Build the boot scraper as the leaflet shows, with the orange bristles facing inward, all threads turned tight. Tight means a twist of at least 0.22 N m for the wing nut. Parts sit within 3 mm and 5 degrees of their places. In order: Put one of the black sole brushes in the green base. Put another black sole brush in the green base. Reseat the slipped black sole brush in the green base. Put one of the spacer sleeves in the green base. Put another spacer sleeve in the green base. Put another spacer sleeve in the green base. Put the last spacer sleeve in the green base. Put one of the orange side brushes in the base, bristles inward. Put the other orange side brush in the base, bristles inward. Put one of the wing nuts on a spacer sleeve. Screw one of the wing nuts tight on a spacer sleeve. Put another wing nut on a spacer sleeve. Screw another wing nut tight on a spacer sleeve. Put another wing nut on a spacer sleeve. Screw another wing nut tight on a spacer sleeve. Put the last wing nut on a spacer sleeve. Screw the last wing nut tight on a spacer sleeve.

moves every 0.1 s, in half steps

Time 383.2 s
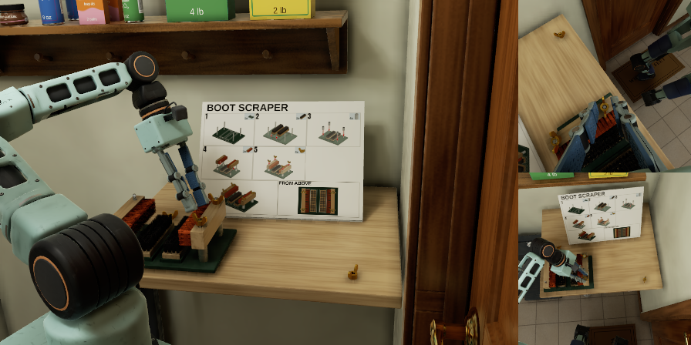C521 R458607506536589473448495415026e377556459

R498500492515442531500
R496504495513440531500e513420459
R497506497510442535500
R498510499506446534500
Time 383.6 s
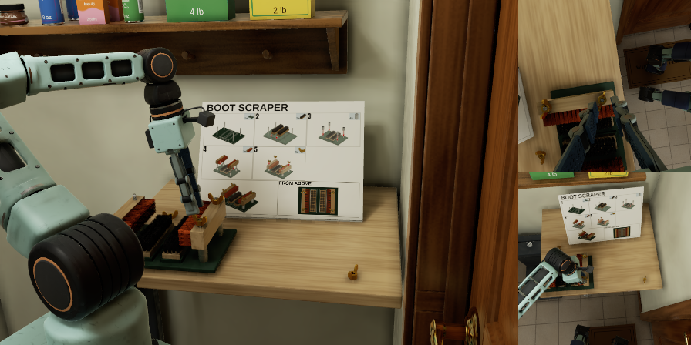C521 R458607505518598496491497400026e380537450

R498512499504452528500
R498510499502462520500
R500506500500474515500
R498504501500488508500
